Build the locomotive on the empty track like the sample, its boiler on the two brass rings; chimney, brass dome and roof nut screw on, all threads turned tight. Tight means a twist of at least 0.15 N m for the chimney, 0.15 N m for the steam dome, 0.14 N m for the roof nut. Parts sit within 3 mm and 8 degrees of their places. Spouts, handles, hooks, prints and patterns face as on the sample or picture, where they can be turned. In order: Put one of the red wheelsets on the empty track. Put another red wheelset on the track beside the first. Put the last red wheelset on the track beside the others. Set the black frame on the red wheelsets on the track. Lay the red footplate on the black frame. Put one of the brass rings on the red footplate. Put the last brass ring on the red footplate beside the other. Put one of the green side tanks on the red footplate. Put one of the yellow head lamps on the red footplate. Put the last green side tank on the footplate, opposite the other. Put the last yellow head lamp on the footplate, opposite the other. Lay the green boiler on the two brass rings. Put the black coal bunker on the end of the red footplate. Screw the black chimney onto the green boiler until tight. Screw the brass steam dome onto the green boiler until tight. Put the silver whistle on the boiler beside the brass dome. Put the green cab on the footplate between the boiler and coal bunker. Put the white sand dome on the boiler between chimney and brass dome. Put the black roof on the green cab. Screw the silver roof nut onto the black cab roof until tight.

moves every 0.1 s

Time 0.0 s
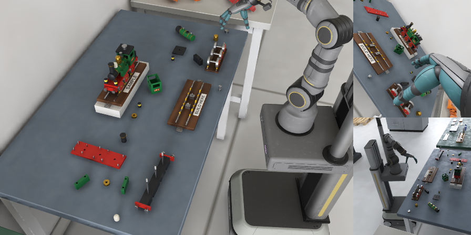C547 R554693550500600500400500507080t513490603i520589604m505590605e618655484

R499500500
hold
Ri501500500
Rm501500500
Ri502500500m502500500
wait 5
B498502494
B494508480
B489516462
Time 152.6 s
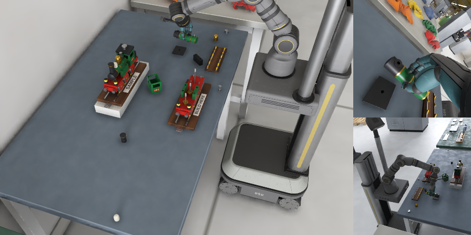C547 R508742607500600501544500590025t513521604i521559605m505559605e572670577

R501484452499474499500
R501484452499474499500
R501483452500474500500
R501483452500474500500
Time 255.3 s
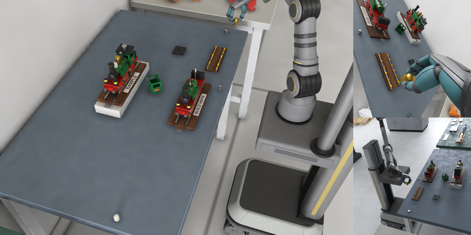C547 R563715597500600500402500483016t513524604i520553605m505554605e608662530

B501505500
B503514500
B505524500
R498499497 B508533500
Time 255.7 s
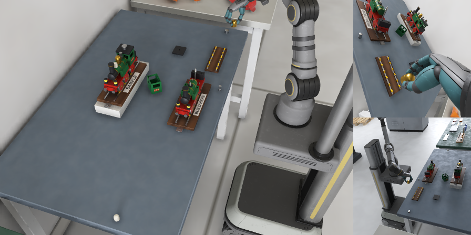C547 R560716592500600500402500483016t513524604i520553605m505554605e606662525

Rt500512497i500495499m499492497 B510542500
B511550499
B512556499
B514561500
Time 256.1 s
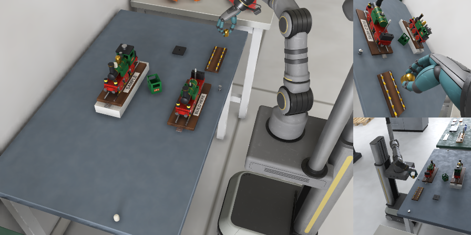C547 R549715573500600500401500483016t513524604i520553605m505553605e595662507

B515566500
B515568499
B515569499
B515569500
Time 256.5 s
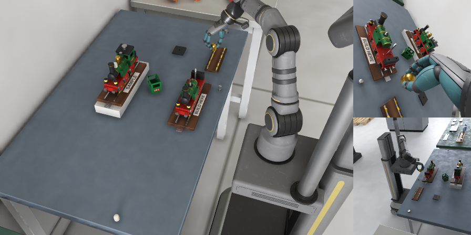C547 R533716547500600500401500483016t513524604i520553605m504553605e580662483

B515567500
B514563500
B513558499
B512552499
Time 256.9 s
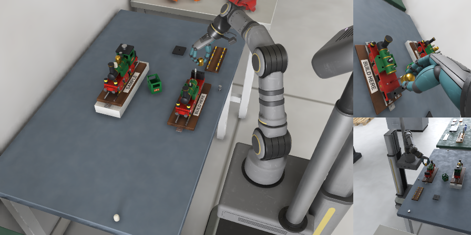C547 R521715527500600500401500483016t513524604i520553605m504553605e566662459

B510545500
B508537500
B506527500
B504517500
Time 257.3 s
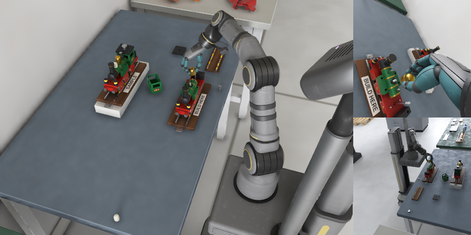C547 R512715513500600501401500483016t513524604i520553605m504553605e557662445

B502508500
hold
hold
hold
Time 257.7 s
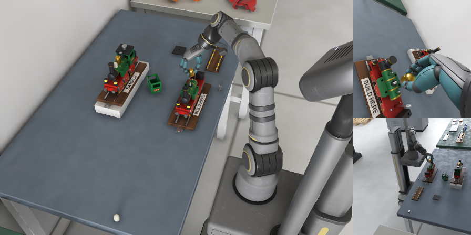C547 R511716511500600500401500483016t513524604i520553605m504553605e556662443

hold
R499508499499500500500
R498516499
R498522499498499500500
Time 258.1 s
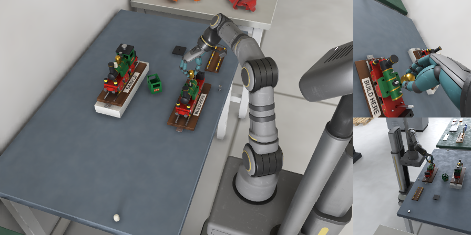C547 R511718511500600500401500483016t513524604i520553605m504553605e556662444

R498523499
R499519499498499500500
R499514499
R499509499
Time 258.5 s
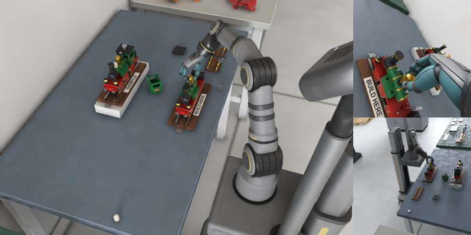C547 R511724511500600498402499482016t513524604i520553605m504553605e556663445

R499507500
R499507500
R500507500t499512496
R500505500
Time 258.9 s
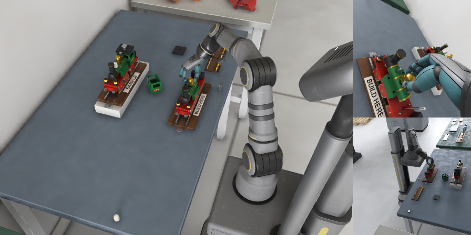C547 R511727511500600498402499482016t512524604i520553605m504553605e555663446

R500503500
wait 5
R500501501
hold
hold
R499501500500513500500
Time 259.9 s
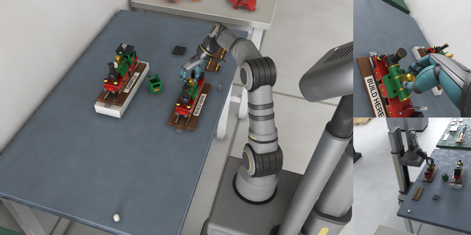C547 R511727511500600498402499482016t512524604i521553605m504553605e555664446

R499501500500528500500
R499500500500547500500
R500500500500560500500
R500500501500566500500
